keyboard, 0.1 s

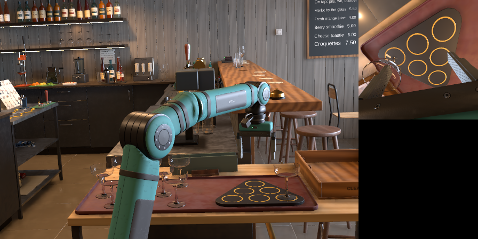R 259 420 1628, 0 100 0, -94 0 35, 106. Camera 599, -1 17 99, 100 4 0

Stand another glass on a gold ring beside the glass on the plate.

> a28 f1 w1 e1
